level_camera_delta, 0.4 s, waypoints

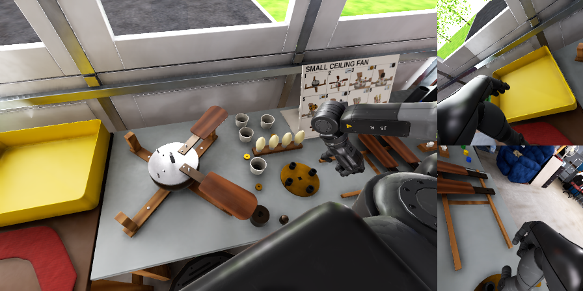R 398 555 339, 5 100 7, 81 0 -59, 27, tips 16 18 107, 16 77 108, 6 44 74, -10 40 66, -21 39 59. L -522 322 161, 0 100 0, 47 0 -88, 96, tips 15 12 123, 21 -106 124, 4 -106 125, -13 -107 122, -28 -104 102. Base. Head -28 52. Camera 648, 0 79 61, 100 0 0

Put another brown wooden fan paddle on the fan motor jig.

R621522514501448499499t500500500i499501500m500500500r500500500l500500500 L500500500500500500500 E501500
